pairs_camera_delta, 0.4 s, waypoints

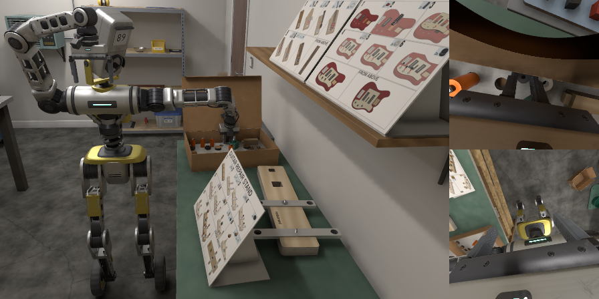R -470 -252 1144, -4 91 42, -99 3 -14, 110. L 15 -48 1878, -10 73 67, 98 -6 21, 24. Base. Camera 783, 4 -91 -42

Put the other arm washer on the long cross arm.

R: position x=+0 y=+0 z=+0 | L: position x=+0 y=-10 z=-5 rotation rx=-0.1 ry=-0.4 rz=+0.2 grip=-2 | base forward=+1 left=+0 turn_left=+0.0
